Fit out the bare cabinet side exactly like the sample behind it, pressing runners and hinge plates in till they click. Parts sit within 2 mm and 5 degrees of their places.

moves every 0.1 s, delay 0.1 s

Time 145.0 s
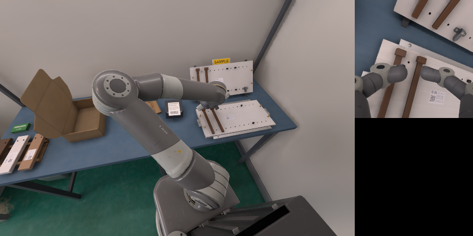C553 R547652399510581558581460542018t500478658i530623658m500520660r470624657e460560318 E477553

R445499505499483497500
R445499505500484498500
R445499504501484498500
R445500504501483497500
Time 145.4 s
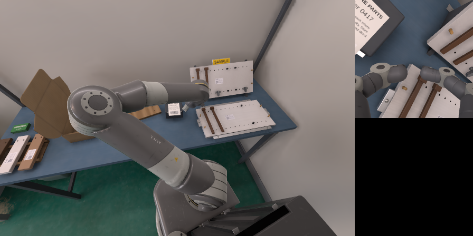C553 R523652402500581558566456561018t500478658i530623658m500520660r470624657e453560303 E477553

R445501504501483497500e489505476
R445501504501483497500
R445502504501483497500
R445502504501484498500
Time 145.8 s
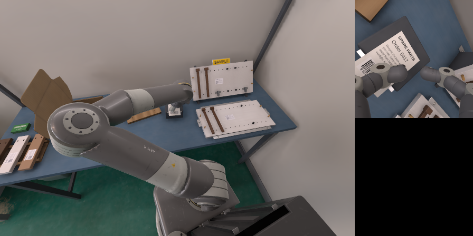C553 R498652403489581558545452575018t500478658i530623658m500520660r470624657e448562292 E477553

R445502503501484497500
R445502504501484496500
R444503504501484496500
R445504505500484496500e494510493
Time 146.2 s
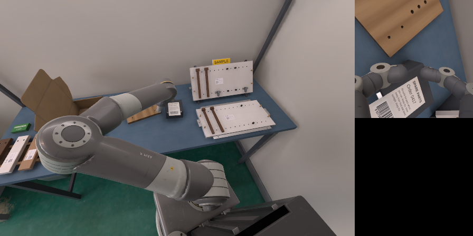C553 R473653405480581555523449583018t500478658i530623658m500520660r470624657e445564284 E477553

R445505506499484495500
R445507507497485493500
R445508508495485492500
R447509510492486491500e493515518
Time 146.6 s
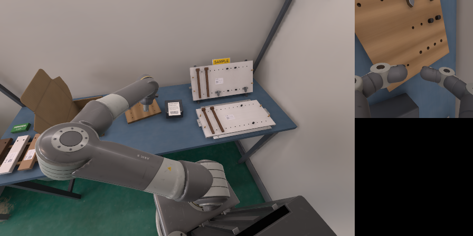C553 R448656408476585547497451587018t500478658i530623658m500520660r470624657e442569283 E477553

R452511511490488489500e493519526
R458513511488489489500e496519533
R462514511487490489500e498522540
R467515512487491490500e501524543
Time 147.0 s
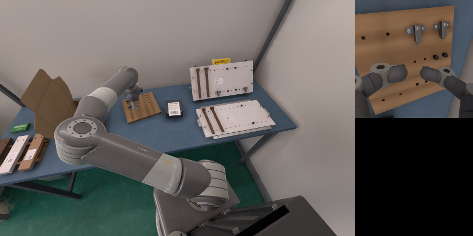C553 R428662412484595528474469591018t500478658i530623658m500520660r470624657e440577293 E477553

R469518511488492491500
R475518509490493493500
R484517506493496496500
R492513503497498499500
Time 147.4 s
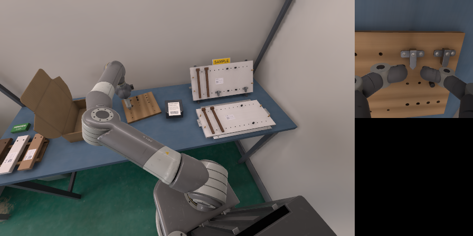C553 R416670416496599510461489591018t500478658i530623658m500520660r470624657e441588312 E477553

R497506500499499500500
hold
R499499500
hold
R500501500
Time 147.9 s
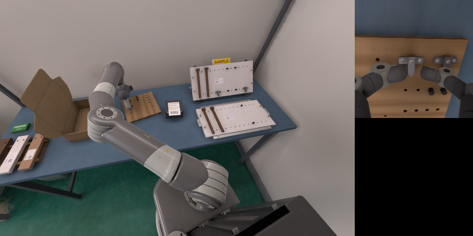C553 R414672416497600508460492591018t500478658i530623658m500520660r470624657e442591316 E477553

R501504500
R501508499500499501500
R500511499
R500512500
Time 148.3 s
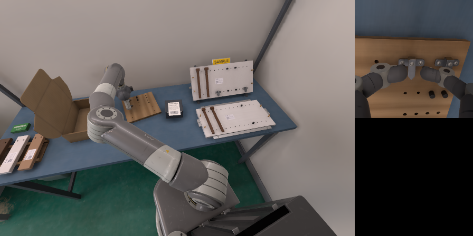C553 R414675416496600508459491591018t500478658i530623658m500520660r470624657e442591316 E477553

R500510500
R501507500
R501504500
R500501500
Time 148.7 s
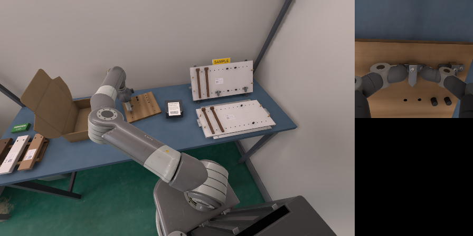C553 R414678416496600508459491591018t500478657i530623658m500520660r470624657e441593316 E477553

Rt500506501m500495500
hold
R501501501m500495500
R500501501t500504500m500495500
R501501501t500502498i500500499m500493496r500498501
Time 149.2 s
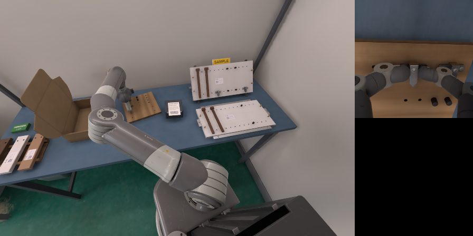C553 R414678416496600508459491591009t500483658i530623658m500516661r470624657e441593316 E477553

Rt500508494i500497502m500483489r500493506
Rt500514490i500494505m500475482r500493506
Ri500493505r500492506
Rt500516491i500495504m500475484r500492506
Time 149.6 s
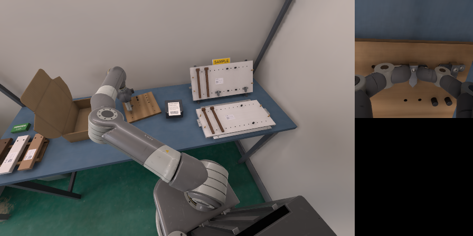C553 R414679416496600508459491591006t500484657i530615665m500513659r470618662e441593316 E477553

Ri500496503r500492506
Ri500499501r500492505
Rt500516490i500499501r500492505
Rr500492505
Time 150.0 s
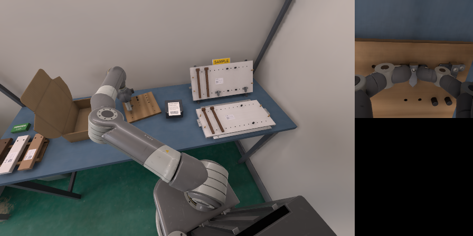C553 R415678416496600508459491591006t500484657i530609670m500513659r470608669e441593316 E477553

R500499501501500500500i500499501r500492505
R500493501r500492504
R504485500502501501500e498494493
R514476500506503504500
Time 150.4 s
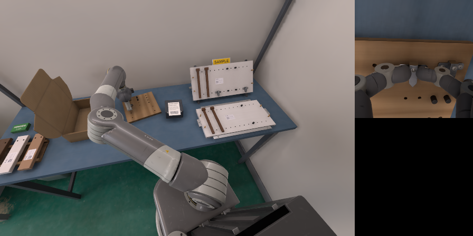C553 R415677416496600509459490591006t500484657i530608671m500513659r470598675e441592315 E477553

R524473499509505508500r500497501
R529474498511507510500
R533478499512508510500
R533482499512508510500e502477472
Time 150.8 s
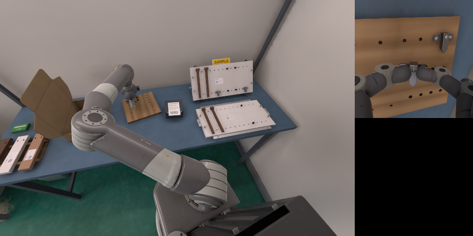C553 R425666416485596524470473591006t500484657i530608670m500513659r470595676e440582304 E477553

R536483499512508511500e504479476
R540485499511509511500e507478482
R544486500509510511500e510478489
R548488500507511511500e511480496
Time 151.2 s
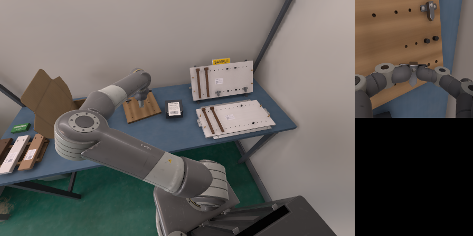C553 R442658416473586543488453587006t500484657i530608670m500513659r470595676e443571294 E477553

R552490500505512510500
R552492499503512509500
R552494499501512508500
R552496500499513506500e511490514
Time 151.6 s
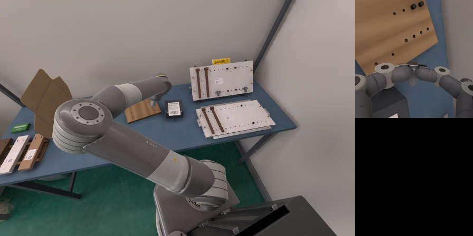C553 R464654416470579554511447584006t500484657i530608670m500513659r470595676e448562294 E477553

R553498500498513505500e511492517
R552499499497513505500e513492519
R552499498496513505500e514492520
R552501497496513504500e514494520
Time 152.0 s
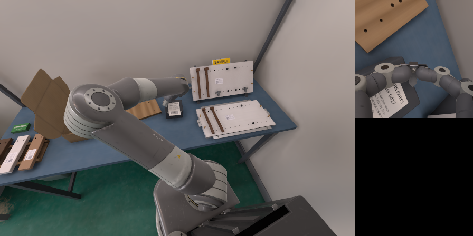C553 R488653416474578557533451581006t500484657i530608670m500513659r470595676e454558302 E477553

R552501496497513504500e515494521
R552502495497513504500e515495521
R553502495497514504500e515497522
R552503494498514504500e515498522
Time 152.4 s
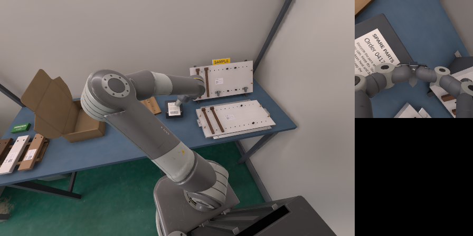C553 R511654414480579558551458575006t500484657i530608670m500513659r470595676e461555311 E477553

R551503493498514503500e516498521
R551504492498514503500e516500521
R551504491499514503500e517501522
R550505489499513503500e517501523
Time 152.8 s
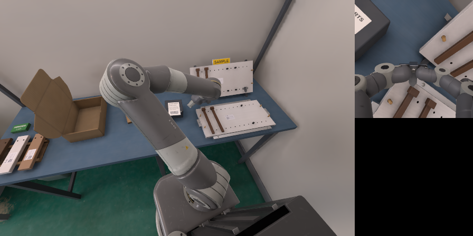C553 R534655410488580559569464563006t500484657i530608670m500513659r470595676e468553321 E477553

R550505488498513502500
R550506486496514502500
R548507483494514503500
R546507480492514503500
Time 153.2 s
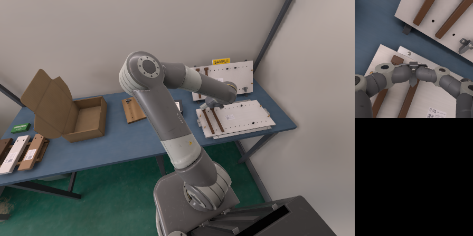C553 R556658404496582557582470549006t500484657i530608670m500513659r470595676e477554331 E477553

R544507477490513502500
R540507474488512501500e515509519
R535508472486512501500e512512518
R529508472485510501500e509514517
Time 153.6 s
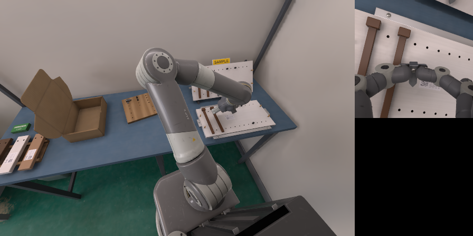C553 R575661393503590544591480536006t500484657i530608670m500513659r470595676e486556340 E477553

R525508472484509500500
R523509472483509500500
R522511473484508500500
R521515474485507499500
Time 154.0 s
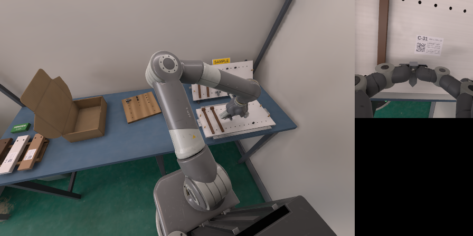C553 R587665380507598520596488526006t500484657i530608670m500513659r470595676e491562347 E477553

R517517478487506499500
R510515486491504499500
R504512493495502499500
R501506498
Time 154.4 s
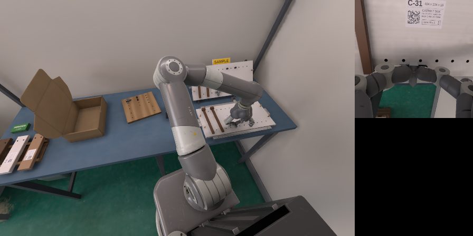C553 R593672371508600503598491520006t500484657i530608670m500513659r470595676e495570355 E477553

hold
hold
R500502501e500503502
R499505502e500505503
R499505502e501504502
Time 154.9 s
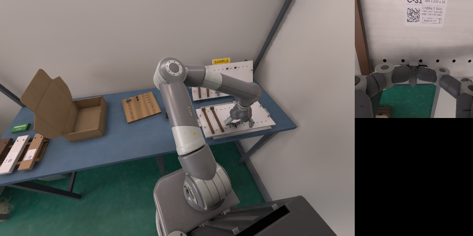C553 R593674371509600502598491520006t500484657i530608670m500513659r470595676e495572356 E477553

R500505501e501503502
R500505500e502503502
R500505500e501503502
R500505500e501503502
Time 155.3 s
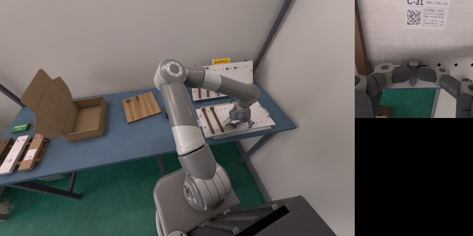C553 R593676372509600502598491520006t500484657i530608670m500513659r470595676e495574357 E477553

R500505500e501503502
R499505500e501503501
Re501503501
hold
R500505500500500500500
